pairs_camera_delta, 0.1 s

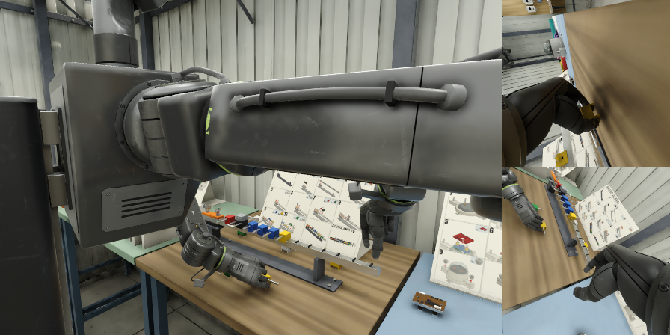R 224 149 547, 0 99 17, 4 -17 98, 19, tips 13 17 105, 12 62 105, 5 36 62, -8 34 55, -18 33 50. L 29 306 781, 52 48 70, -76 -11 64, 15, tips 13 -19 104, 12 -55 105, 6 -38 53, -8 -36 47, -18 -35 43. Base. Camera 454, -1 -99 -17

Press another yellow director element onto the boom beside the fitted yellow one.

R: position x=+0 y=+0 z=+0 grip=-1 thumb thumb_x=+0 thumb_y=+1 thumb_z=-1 index index_x=+0 index_y=+0 index_z=+0 middle middle_x=+0 middle_y=+1 middle_z=+0 ring ring_x=+0 ring_y=+0 ring_z=+0 little little_x=+0 little_y=+0 little_z=+0 | L: position x=+0 y=+5 z=+1 rotation rx=+0.0 ry=+0.0 rz=+0.1 grip=-15 thumb thumb_x=+1 thumb_y=-19 thumb_z=-5 index index_x=+3 index_y=+17 index_z=-6 middle middle_x=+0 middle_y=+0 middle_z=+0 ring ring_x=+0 ring_y=+0 ring_z=+0 little little_x=+0 little_y=+0 little_z=+0 | base forward=+0 left=+0 turn_left=+0.0
